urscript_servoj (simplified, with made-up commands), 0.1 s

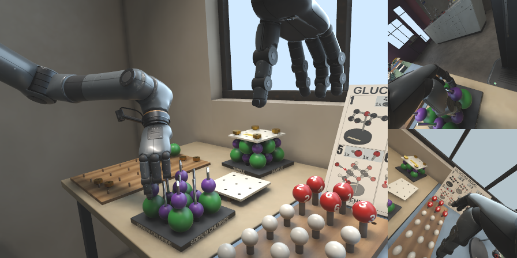R joints -5 135 -15 134 65 -21 72, 502 -341 292, 0 0 -100, 100 0 0, 96, tips 17 -13 122, 29 106 123, 6 107 125, -18 107 121. L joints 47 33 -62 100 87 -69 -58, 430 -45 86, 0 0 -100, 52 86 0, 23, tips 16 -19 124, 26 -71 125, 6 -45 64, -13 -42 58. Torso joints 734. Base. Camera 174 -570 329, 57 80 -20, 80 -59 -8
right: servoj([-0.0914, 2.3545, -0.2621, 2.3338, 1.1346, -0.3645, 1.2548])
right: rq_move(0)
right: set_thumb([0.017, -0.013, 0.122])
right: set_index([0.029, 0.106, 0.123])
right: set_middle([0.006, 0.107, 0.125])
right: set_ring([-0.018, 0.107, 0.121])
left: servoj([0.8189, 0.5777, -1.0871, 1.7528, 1.5208, -1.2034, -1.0098])
left: rq_move(195)
left: set_thumb([0.016, -0.019, 0.124])
left: set_index([0.026, -0.071, 0.125])
left: set_middle([0.006, -0.045, 0.064])
left: set_ring([-0.013, -0.042, 0.058])
set_torso([0.734])
set_base([0.000, 0.000, 0.0000])

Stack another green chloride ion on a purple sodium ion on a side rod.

left: rq_move(196)
left: set_thumb([0.017, -0.020, 0.124])
left: set_index([0.026, -0.073, 0.125])
left: set_middle([0.006, -0.045, 0.070])
left: set_ring([-0.014, -0.042, 0.062])
set_base([0.000, 0.000, 0.0004])
